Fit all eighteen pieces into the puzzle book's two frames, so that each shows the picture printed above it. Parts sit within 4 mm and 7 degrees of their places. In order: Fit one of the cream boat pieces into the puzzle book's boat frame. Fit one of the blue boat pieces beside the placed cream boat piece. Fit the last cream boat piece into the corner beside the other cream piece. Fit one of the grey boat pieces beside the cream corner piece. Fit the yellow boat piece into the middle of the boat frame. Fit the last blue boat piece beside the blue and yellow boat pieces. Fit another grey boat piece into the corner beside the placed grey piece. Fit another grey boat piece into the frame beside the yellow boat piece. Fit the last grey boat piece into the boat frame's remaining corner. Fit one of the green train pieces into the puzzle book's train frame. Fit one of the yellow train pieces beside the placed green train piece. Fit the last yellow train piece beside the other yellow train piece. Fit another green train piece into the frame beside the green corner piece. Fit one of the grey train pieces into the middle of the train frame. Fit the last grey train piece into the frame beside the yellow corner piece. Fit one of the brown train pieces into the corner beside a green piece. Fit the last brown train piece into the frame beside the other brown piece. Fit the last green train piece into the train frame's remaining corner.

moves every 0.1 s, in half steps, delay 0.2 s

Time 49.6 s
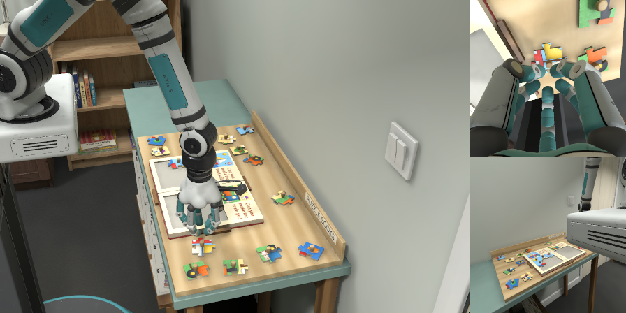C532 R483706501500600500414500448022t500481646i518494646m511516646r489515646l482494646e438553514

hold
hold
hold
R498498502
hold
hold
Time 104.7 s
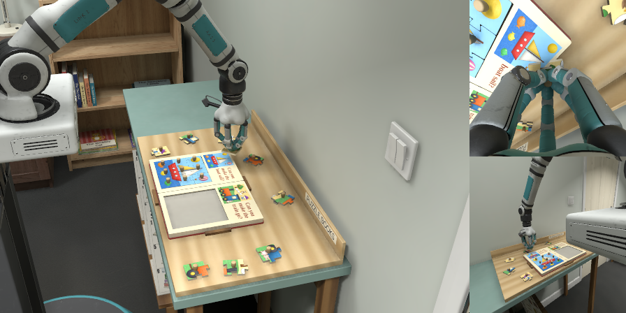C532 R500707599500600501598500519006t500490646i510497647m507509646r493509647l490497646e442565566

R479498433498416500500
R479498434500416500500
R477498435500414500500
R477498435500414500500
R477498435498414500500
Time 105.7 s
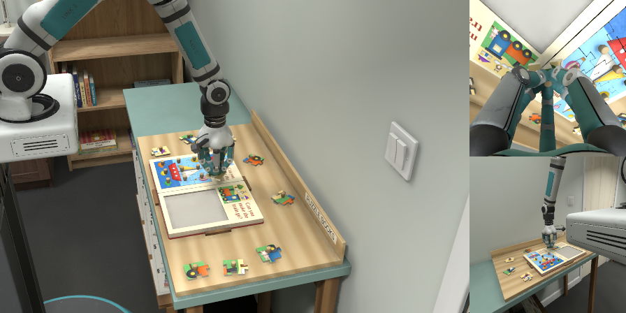C532 R488706563500600500475500597006t500490646i510497647m507509646r493509647l490497646e440555548

R488508463500454500500
R492514477498472500500
R496518490498486500500
R497520496
R498516498
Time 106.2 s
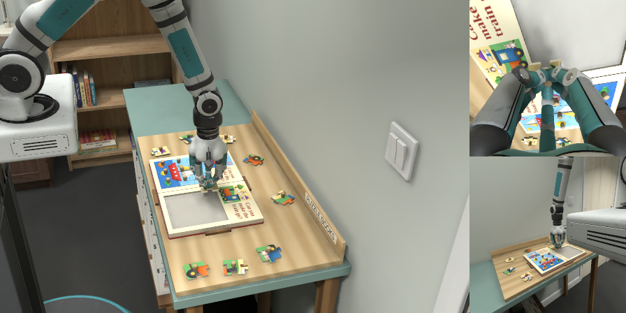C532 R485709553499600500434500575006t500490646i510497647m507509646r493509647l490497646e442555544

R498510498
R500504498
hold
hold
hold
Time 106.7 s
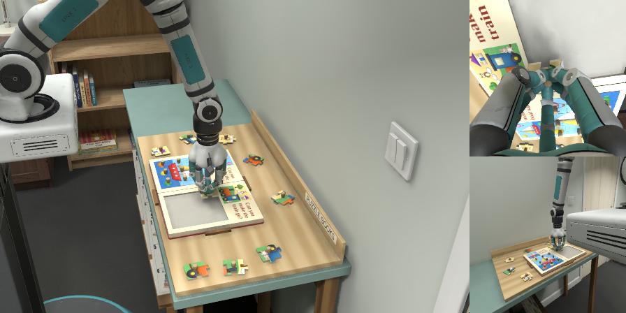C532 R485713553500600500434500575006t500490646i510497647m507509646r493509647l490497646e443557545

hold
R498500498502498498500
R498504498
R500506498500498500500
R500508498
R498510498
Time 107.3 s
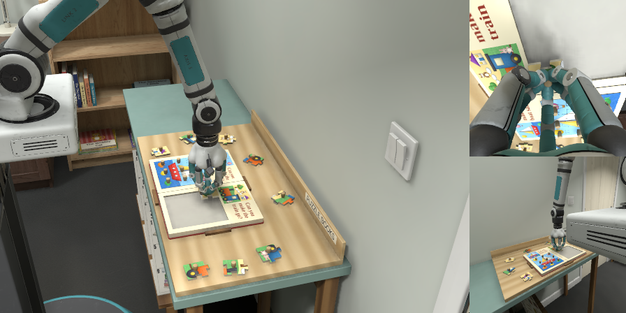C532 R485714553500600500433500574006t500490646i510497647m507509646r493509647l490497646e444558545

R498508498
hold
hold
hold
R500498498t500508495i486504491m492490493r509489492l512504492
R500496498t500499500i499500500m500499500r500499500l501500500
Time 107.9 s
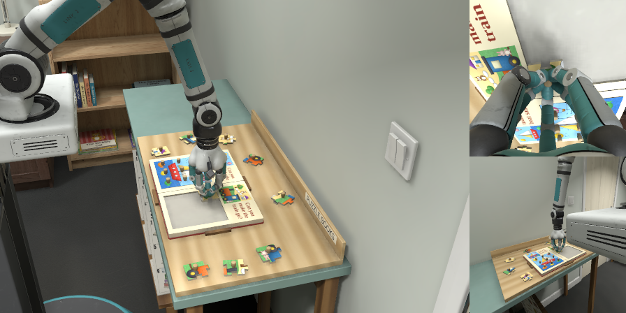C532 R485715553500600500433500574006t500490646i510497647m507509646r493509647l490497646e445559545

Ri501500500m500501500r500501500l499500500
Rm500501500
Rt500500499i500500499m500501499r500500499l500500499
Rt500499499i501500499r500500499l500500499
Rt500495499i504499499m503503499r497503499l496498499
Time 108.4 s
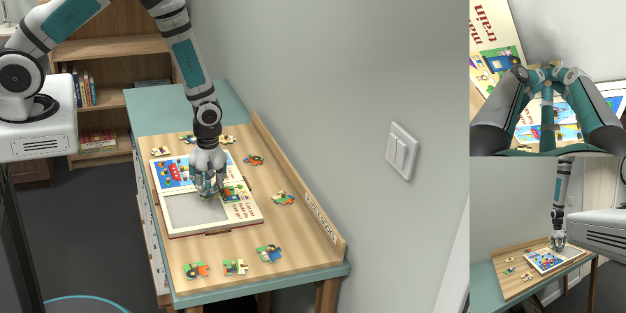C532 R485715553500600500433500574010t500488646i512496648m508511647r492511647l487496647e445559545

Rt500493500i508498499m504505499r497505499l494498499
Rt500495501i506498500m503504500l495498500
R498496498t500498501i503499500m501502501r499502500
R498482498l499500501
R498468498r500500501
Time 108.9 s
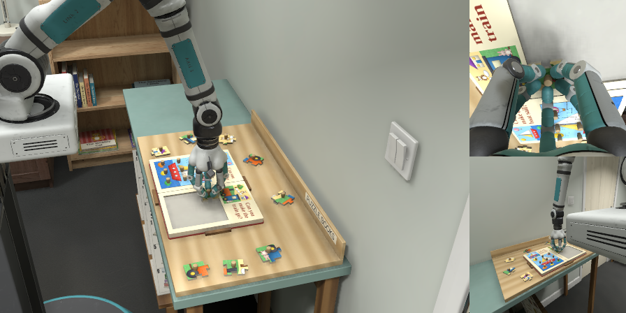C532 R485715553500600500433500574022t500481646i518495646m511515646r489515646l482494646e445559545

R498460500
R501460506
R504474524
R506492548
R509498578
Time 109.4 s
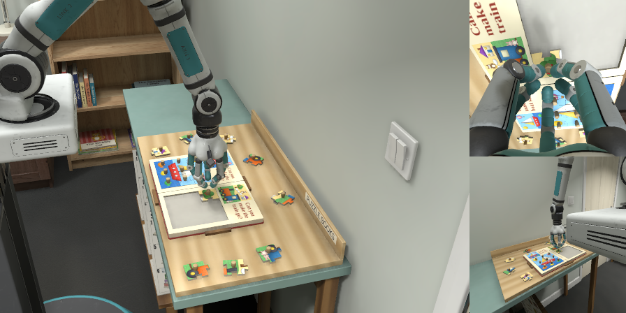C532 R485706555500600500433500574021t500481647i518495646m511515646r489515647l482494647e439553545

R512498599500502500500
R512498612
R513498615
R513500617
R515498617
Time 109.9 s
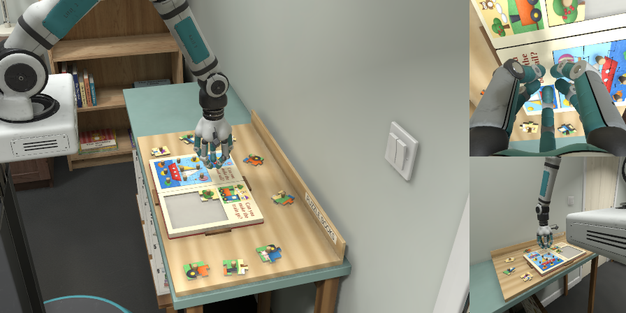C532 R489706583500600499433501574021t500481647i518495646m511515646r489515647l482494647e439558560

R515498615
R515498615
R515498617502502500500
R515498615
R513498603
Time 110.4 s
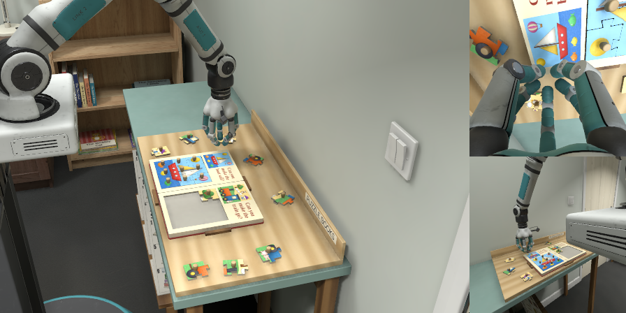C532 R494706616500600499434501575021t500481647i518495646m511515646r489515647l482494647e438568576

R510498587
R506496562
R504496536
R502498514
hold
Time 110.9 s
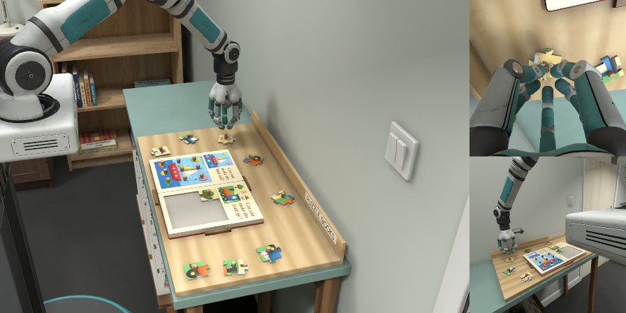C532 R497706638500600499434500575021t500481647i518495646m511515646r489515647l482494647e438578585

hold
hold
R497510496
R497526496
R500538498
R500540498
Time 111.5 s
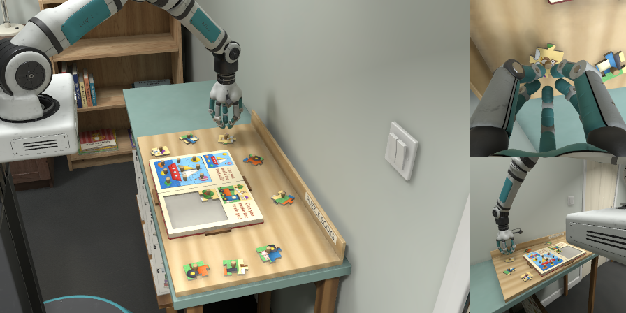C532 R497708638500600500434500575021t500481647i518495646m511515646r489515647l482494647e439580586

R499532496
R499520496t500502500i499500500m499499500r501498500l502500500
R498512498t500505500i496501500m497496500r503495500l505501500
R498504498t500505500r504495500
R500500498t500505500i495501500m497496500r504495500l505502500
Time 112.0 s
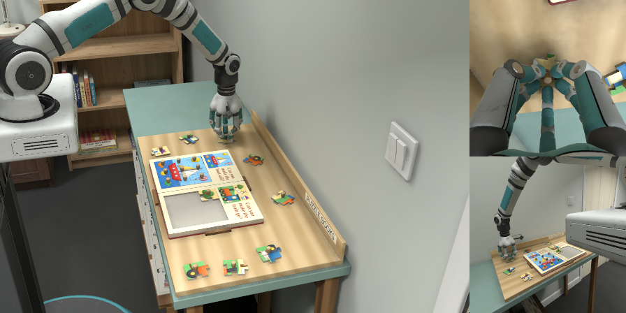C532 R497717638500600500434500575020t500482647i518495646m511515646r489514647l483494647e441585588

R500498498t500505500i495501500m497496500r504495499l505502500
Rt500505500i495501500m497496500r504495499l505502500
Rt500500499i495502500r501499499l506502500
Rt500505497i494502497m496495496r504494496l506502496
R498496498t500512493i485505490m491487490r510486489l515505489
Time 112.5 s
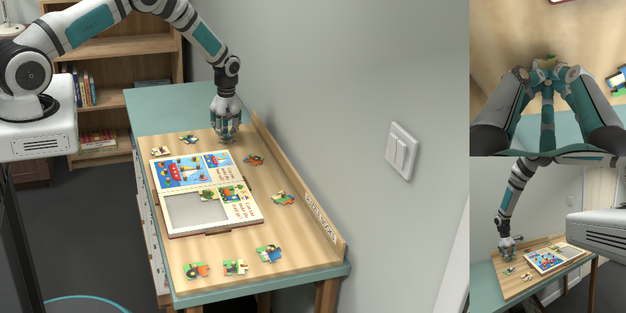C532 R497718638500600500434500575009t500488648i513496648m508510648r493510648l488496648e441586588

R498478498t500518489i477507483m486480483r516479482l524508482
R499458496t500518489i476508482m485479482r517478481l525508481
R499446496500502500500t500518489r516478481
R498448490500506500500
R496468476500518500500
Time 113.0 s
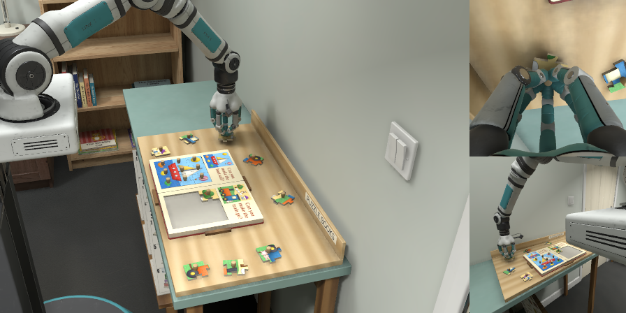C532 R497712638500600500434500575005t500489646i511496646m507509646r494509647l490497646e439580586

R495488454500534500500
R495496430500556500500
R493498410500572502500
R492498400500580502500
R489498396500584500500
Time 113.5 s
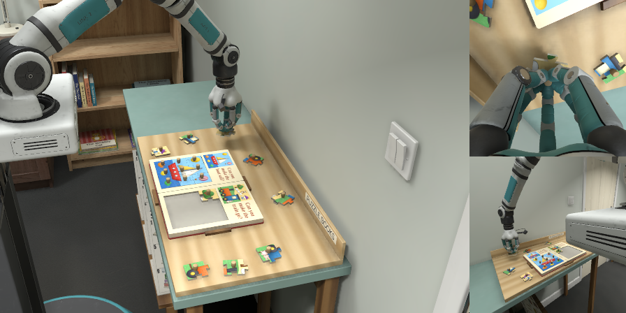C532 R496706626500600500463500593005t500490646i511496646m507509646r494509647l490497646e439571579

R489498394498584500500
R491498394498584500500
R491498394500586500500
R489498394500586500500
R489498394498586500500
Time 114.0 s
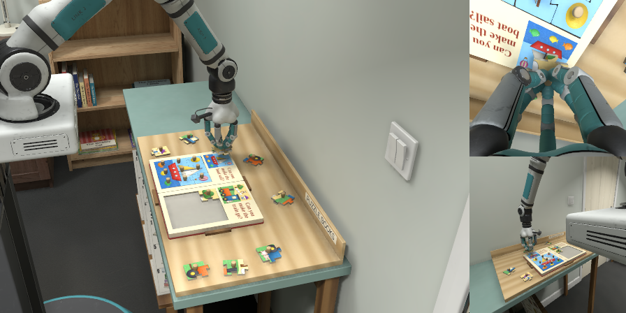C532 R493707597500600500542500591005t500490646i511497646m507509646r494509647l490497646e440562565

R491498396498586500500
R491498394500584500500
R491498394500584500500
R491498394498586500500
R489498396498584500500
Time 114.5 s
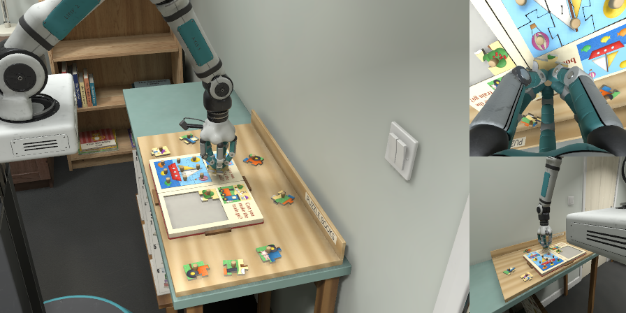C532 R491707568500600501595500530005t500489646i511497646m507509646r494509647l490497646e441556550

R491500406500576500500
R493502420500564500500
R495508444498546500500
R497514466498528500500
R497518484500512500500
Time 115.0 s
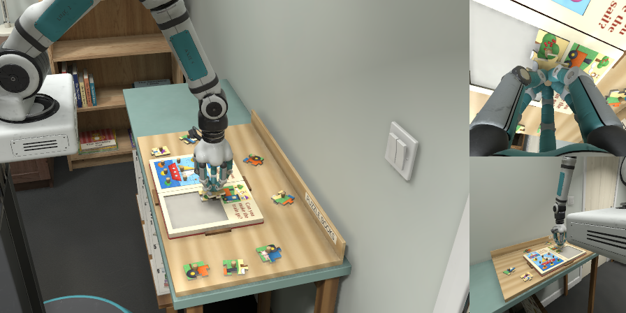C532 R489707543500600501592500461005t500490646i511497646m507509646r494509647l490497646e442555538

R497518494
R498516498
R500510500498500498500
R500504500
R498502500
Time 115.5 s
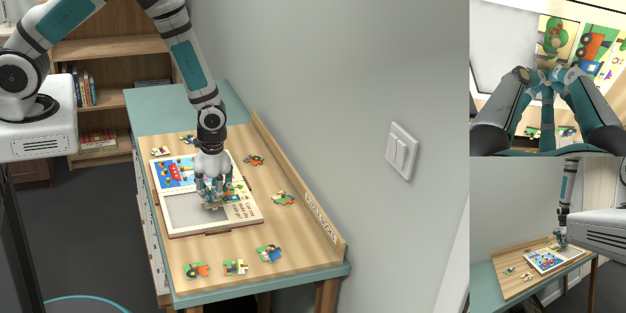C532 R488712540500600500588500453005t500490646i511497646m507509646r494509647l490497646e445558537

hold
hold
Rt500517489i476508482m484480482r516479482l523508483
hold
R498498498502500500500
hold
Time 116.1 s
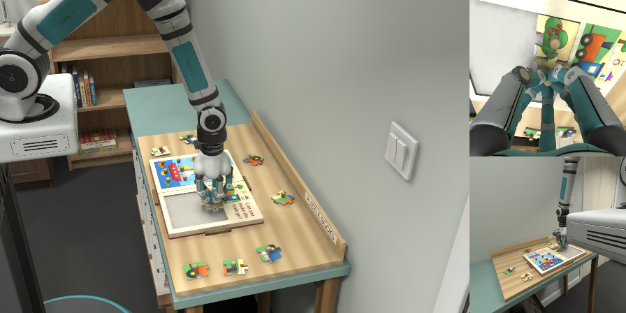C532 R489713541500600499588500453005t500490646i511497646m506509646r494509647l490497646e445558537

hold
R498500498
R498502498500498500500
R498506498
R498508498
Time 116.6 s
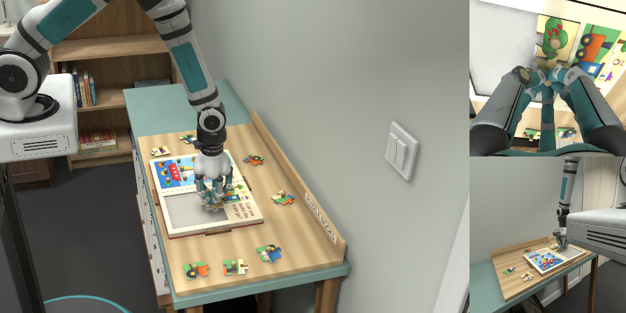C532 R488713541500600500588500453005t500490646i511497646m506509646r494509647l490497646e445558537

R500508498
R500506498
R498504498
hold
hold
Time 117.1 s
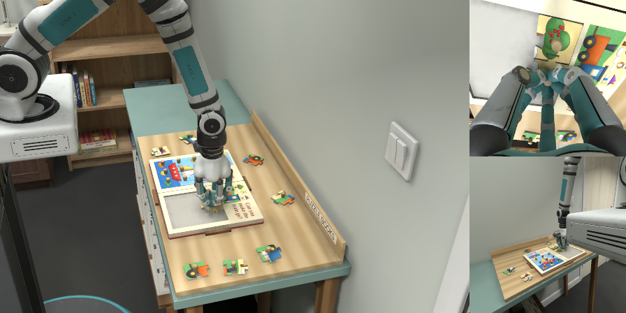C532 R488715540500600500589500454005t500490646i511497646m506509646r494509647l490497646e446560537

R498500500t500513492i480506485m487483486r513483486l519506487
R498500502t500509495i486504491m491488492r509489492l513504492
Rt500503498i495502497m497496497r503496497l505502497
R498498500t500500499i500500501m501500500r499500500l500500499
Rt500499500i501500500l500500499
Rm500500499r500500499l500500499
Rt500499500i501500499m500500499r500500499l499500500
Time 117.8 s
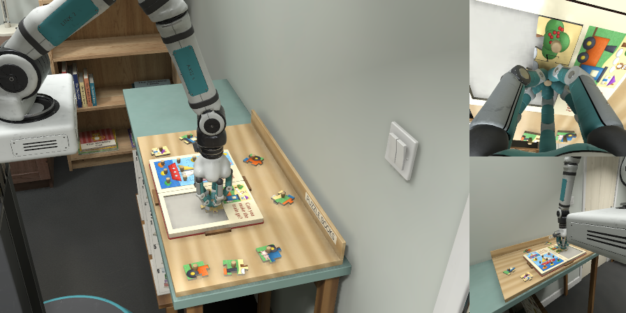C532 R488715541500600500589500454010t500487647i513496647m508511647r492510648l488496647e446559537

Rt500497499i502499499m502502499r499502499l498499499
Rt500494500i506498500m504505500r496506500l494498500
Ri505498500r496505500
Ri503499500m502503500r498503500l496499500
R498496498
R498482498
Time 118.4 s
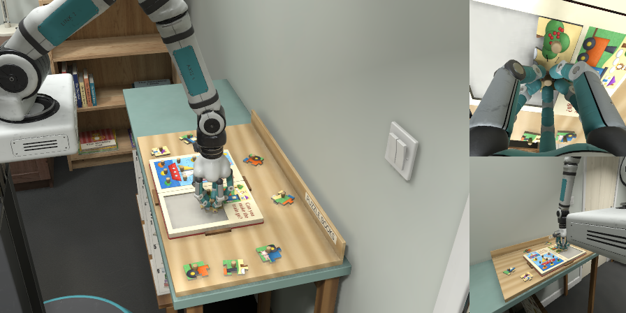C532 R488715541500600500589500454021t500481647i518494646m511515646r489515647l482494646e446560537

R498468498
R498460500l500500501
R495460505m500500501
R485474523
R473490543
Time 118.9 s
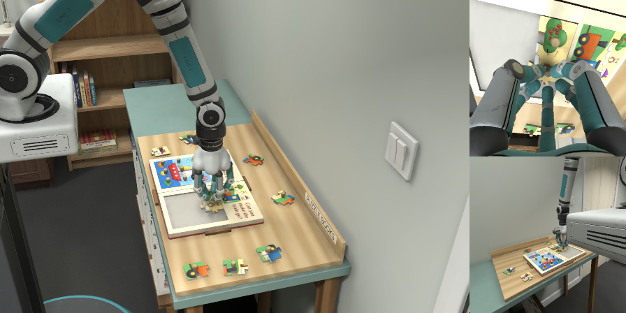C532 R488707541500600500589500454022t500481647i518494646m511516646r489515647l482494647e441554537

R458498568500498500500
R447500588
R439500599
R436498602
R436498604
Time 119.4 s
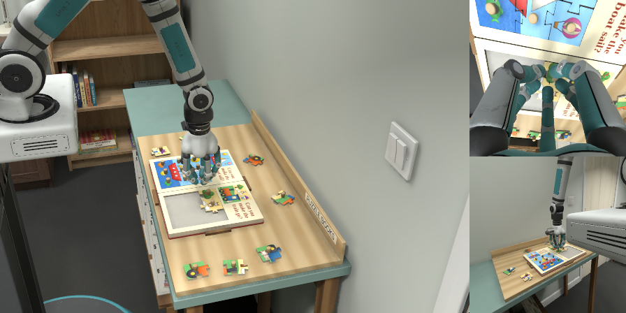C532 R476706562500600500589499454022t500481647i518494646m511516647r489515647l482494647e436551550

R436498604
R436498604
R436498604
R436498606
R438498603
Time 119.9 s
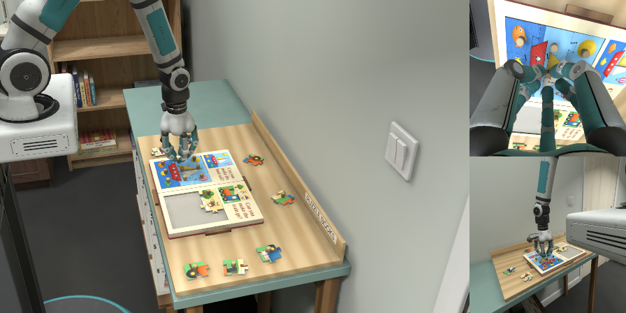C532 R459706591501600499589499454022t500481647i518494646m511516647r489515647l482494647e426550567

R442500593502498502500
R450498579
R467498556
R481498531
R490498512
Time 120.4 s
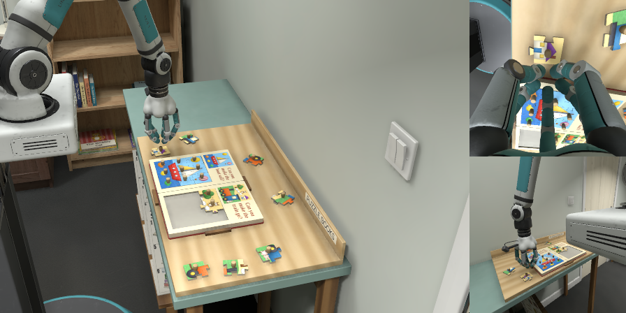C532 R445706615501600500589499455022t500481647i518494646m511516647r489515647l482494647e416552580

R496498503
hold
hold
R500512498
R500526498
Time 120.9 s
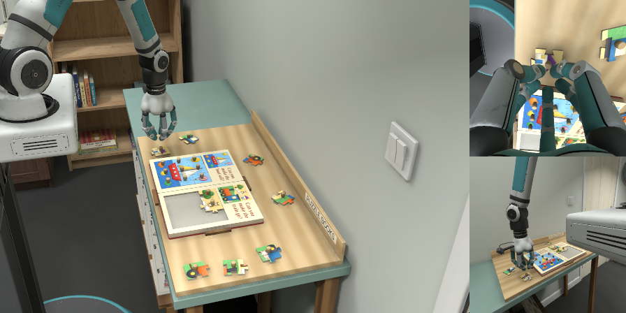C532 R444706617500600500589500455022t500481647i518494646m511516647r489515647l482494647e416552581

R500536498
R500540498
R500534498
R500522498t500502500i499500501m499498500r501499500l503500500
R500512498t500505500i496501501m497495500r503496500l506501500
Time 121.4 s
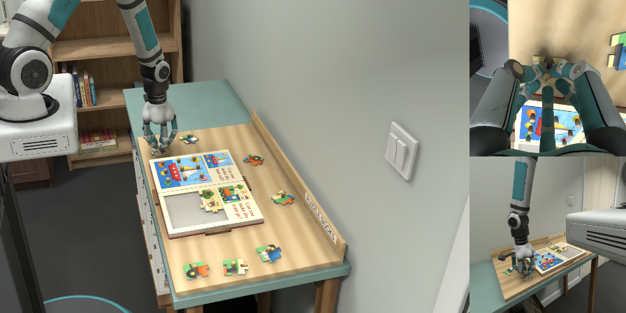C532 R444716617500600500589500455022t500481647i518494646m511516647r489515647l482494647e420559586

Rt500505500i495501500l506502500
R497500496t500505500i494502499m496495499r503496500l506502499
Rt500505500i494502499m496495499r503496500l506502499
Rt500505500i495502500m496495500r503496500l506502500
Rt500501499i499501499m499498499r501498499l502501499
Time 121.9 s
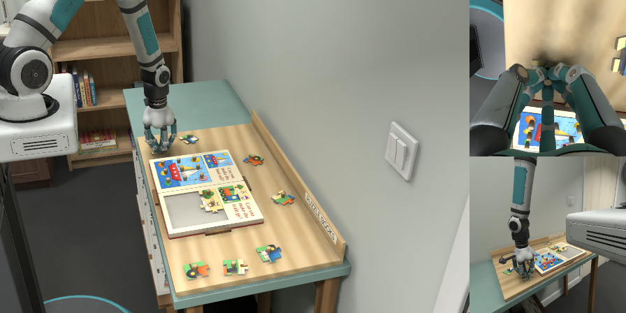C532 R444718617500600500589500455010t500487647i512496647m508510647r492511647l488496647e421560587

R500500498t500508495i490503493m493490492r506491493l511504492
R500498498t500514490i481506486m487483485r512484486l520506485
R500478498t500519488i475508482m484478481r515479482l526508481
R498458498i477508483
R499448496t500517489m485479482r514480483
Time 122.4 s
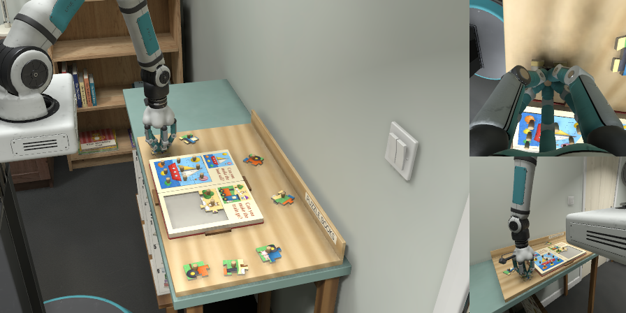C532 R444716617500600500589500455006t500489646i510496646m507509646r493509646l490497647e420559586

R502448489
R512468474500502500500
R523488456
R537498429498502500500
R548498409498504500500
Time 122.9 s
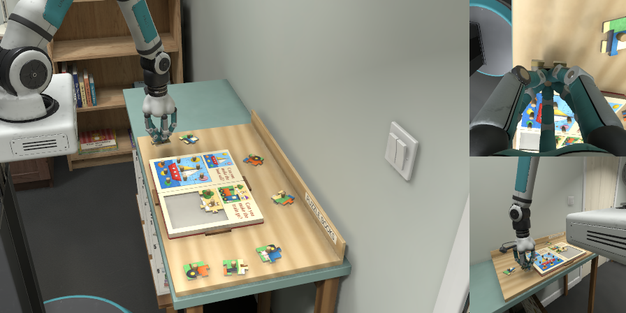C532 R447706612500600501589500454006t500490646i510496646m507509646r493509646l490497646e418552578

R554498398500504500500
R556498394500504500500
R555498392500504500500
R557498391500504498500
R557500391498504498500
